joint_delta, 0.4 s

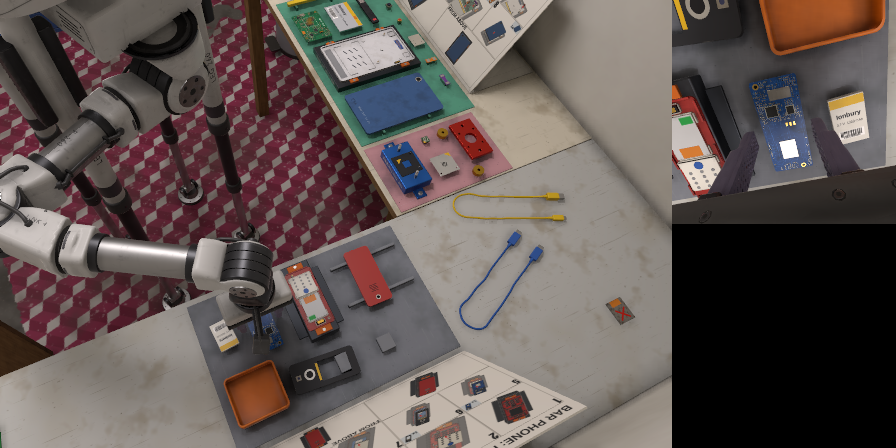R joints 86 94 -89 122 -85 89 -121, 611 -171 33, 0 1 -100, -40 -92 -1, 56. Torso joints 556. Camera 855 -331 910, -27 40 -88, 76 65 6

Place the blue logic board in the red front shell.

R499493485501486492502504
